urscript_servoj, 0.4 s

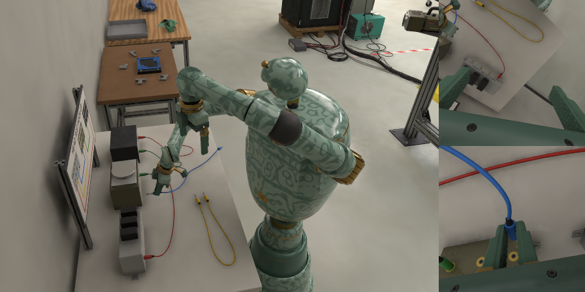R joints 26 62 -43 116 69 -95 98, 423 -366 58, 31 -15 -94, 42 91 -1, 14. L joints 137 -6 -98 60 -92 126 -157, 405 -71 497, 0 0 -100, 0 100 0, 110. Torso joints 399. Base. Camera 886 718 1180, -47 -64 -61, -80 59 0
servoj([0.4621, 1.0812, -0.7435, 2.0198, 1.1976, -1.6571, 1.7047]) # right
rq_move(224) # right
servoj([2.3845, -0.1104, -1.7077, 1.0436, -1.5984, 2.1913, -2.7390]) # left
rq_move(0) # left
set_torso([0.399])
set_base([0.000, 0.000, 0.0000])

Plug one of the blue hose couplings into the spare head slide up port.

servoj([0.4731, 1.0949, -0.7281, 1.9748, 1.2170, -1.6279, 1.6559]) # right
rq_move(254) # right
set_base([0.000, 0.000, -0.0004])
